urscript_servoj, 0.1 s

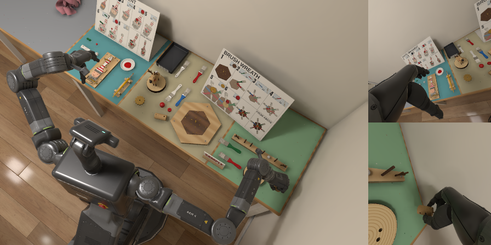R joints 96 101 -87 93 42 -86 57, 304 -748 75, -32 -25 -91, 37 -92 12, 11, tips 15 29 124, 15 65 125, 7 45 62, -10 43 56, -22 41 51. L joints 127 46 -59 108 -89 115 -120, 417 200 372, 0 0 -100, -100 0 0, 96, tips 15 12 123, 21 -106 124, 4 -106 125, -13 -107 122, -28 -104 102. Torso joints 180. Base. Camera -53 -425 1419, 35 14 -93, 37 -93 0
servoj([1.6687, 1.7569, -1.5237, 1.6300, 0.7293, -1.4953, 0.9899]) # right
rq_move(226) # right
set_thumb([0.015, 0.029, 0.124]) # right
set_index([0.015, 0.065, 0.125]) # right
set_middle([0.007, 0.045, 0.062]) # right
set_ring([-0.010, 0.043, 0.056]) # right
set_little([-0.022, 0.041, 0.051]) # right
servoj([2.2212, 0.7947, -1.0303, 1.8777, -1.5564, 2.0072, -2.0879]) # left
rq_move(0) # left
set_thumb([0.015, 0.012, 0.123]) # left
set_index([0.021, -0.106, 0.124]) # left
set_middle([0.004, -0.106, 0.125]) # left
set_ring([-0.013, -0.107, 0.122]) # left
set_little([-0.028, -0.104, 0.102]) # left
set_torso([0.180])
set_base([0.000, 0.000, 0.0000])

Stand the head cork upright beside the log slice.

servoj([1.6112, 1.6803, -1.5091, 1.5922, 0.6680, -1.5726, 0.7965]) # right
rq_move(255) # right
set_thumb([0.016, 0.041, 0.121]) # right
set_index([0.016, 0.053, 0.122]) # right
set_little([-0.021, 0.041, 0.051]) # right
set_base([0.000, 0.000, -0.0002])
